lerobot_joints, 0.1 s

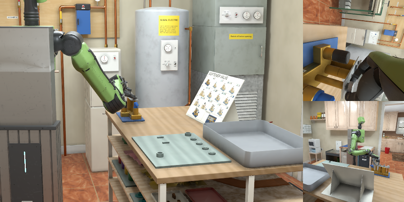R joints 7 33 100 -47 -36, 584 -433 951, 42 -76 -49, 88 48 0, 11, tips 16 27 124, 18 63 125, 6 44 72, -10 40 64. Torso joints 743. Base. Camera -1959 -490 1401, 98 -2 -18, -2 -100 0
{"j1.pos": 7.2, "j2.pos": 32.6, "j3.pos": 100.4, "j4.pos": -46.8, "j5.pos": -35.9, "grip.pos": 11, "thumb_x.pos": 15.6, "thumb_y.pos": 27.5, "thumb_z.pos": 123.8, "index_x.pos": 17.7, "index_y.pos": 63.1, "index_z.pos": 125.3, "middle_x.pos": 6.4, "middle_y.pos": 43.7, "middle_z.pos": 71.8, "ring_x.pos": -9.8, "ring_y.pos": 40.2, "ring_z.pos": 63.8, "t1.pos": 743.2, "forward.pos": 0.0, "left.pos": 0.0, "turn_left.pos": 0.0}

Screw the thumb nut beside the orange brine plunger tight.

{"j1.pos": 7.2, "j2.pos": 32.6, "j3.pos": 100.2, "j4.pos": -46.7, "j5.pos": -36.0, "grip.pos": 0, "thumb_x.pos": 20.6, "thumb_y.pos": 70.5, "thumb_z.pos": 102.8, "index_x.pos": 23.7, "index_y.pos": 23.1, "index_z.pos": 101.3, "middle_x.pos": 6.4, "middle_y.pos": 43.7, "middle_z.pos": 68.8, "ring_x.pos": -9.8, "ring_y.pos": 40.2, "ring_z.pos": 60.8, "t1.pos": 743.1, "forward.pos": -0.1, "left.pos": 0.0, "turn_left.pos": 0.0}
